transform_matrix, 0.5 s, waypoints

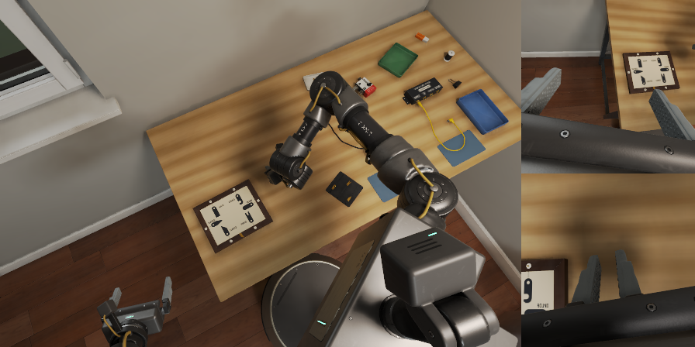R 481 -296 83, 56 -19 -80, -33 -94 -1, 20. L 509 242 377, 50 -50 -71, -70 -71 0, 110. Base. Camera 260 101 1188, 20 -30 -93, -84 -55 -1
right matrix: 0.757 -0.332 0.563 0.481 -0.273 -0.943 -0.189 -0.296 0.594 -0.011 -0.805 0.083; gripper: 0.020
left matrix: 0.500 -0.704 0.503 0.509 -0.499 -0.710 -0.497 0.242 0.707 -0.003 -0.707 0.377; gripper: 0.110
base: 0.000 0.000 0.000

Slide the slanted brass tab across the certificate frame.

right matrix: 0.789 -0.313 0.529 0.451 -0.260 -0.950 -0.174 -0.098 0.557 0.000 -0.831 0.065
left matrix: 0.500 -0.705 0.503 0.509 -0.499 -0.709 -0.498 0.242 0.708 -0.002 -0.706 0.377
